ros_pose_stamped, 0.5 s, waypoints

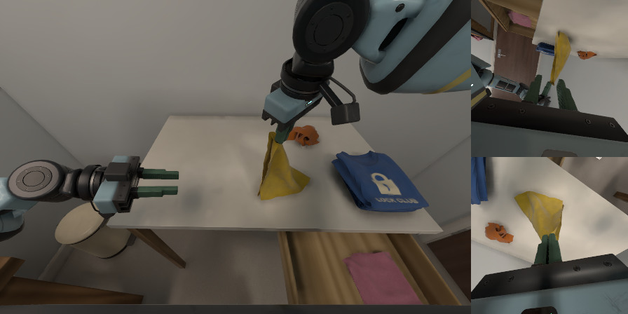R 482 -104 1069, 20 -1 -98, -64 76 -14, 2. L 406 141 999, 18 -95 -26, 98 18 0, 31. Base. Head 0 46. Camera 202 0 1291, 70 0 -72, 0 -100 0
right_pose: {position: {x: 0.4817, y: -0.1044, z: 1.0693}, orientation: {x: -0.345, y: 0.933, z: -0.040, w: 0.094}}
right_gripper: {position: 0.0017}
left_pose: {position: {x: 0.4060, y: 0.1409, z: 0.9985}, orientation: {x: 0.507, y: 0.611, z: -0.389, w: 0.468}}
left_gripper: {position: 0.0308}
base: {forward: 0.0000, left: 0.0000, turn_left: 0.000}
head: {pan: 0.000, tilt: 0.801}

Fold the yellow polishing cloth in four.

right_pose: {position: {x: 0.4792, y: -0.0881, z: 1.1308}, orientation: {x: -0.489, y: 0.862, z: -0.068, w: 0.115}}
right_gripper: {position: 0.0041}
left_pose: {position: {x: 0.4046, y: 0.1419, z: 0.9984}, orientation: {x: 0.477, y: 0.607, z: -0.401, w: 0.493}}
head: {pan: -0.001, tilt: 0.801}
